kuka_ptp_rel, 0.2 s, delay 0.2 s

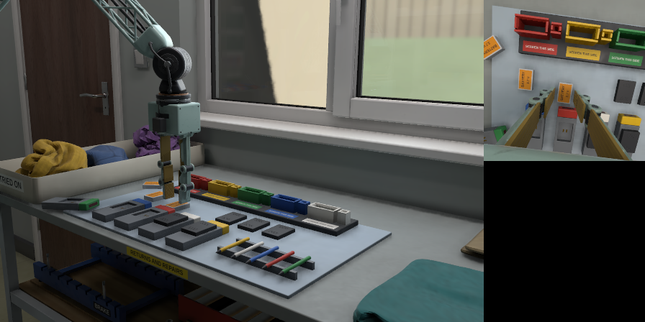R joints 56 41 96 0 43 -56, 484 -674 56, 0 0 -100, -1 -100 0, 52. Torso joints 19. Base. Camera -407 -1681 439, 74 64 -22, 66 -75 0

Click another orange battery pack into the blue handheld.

PTP_REL {A1 0.00, A2 0.49, A3 0.13, A4 0.00, A5 -0.64, A6 0.00}
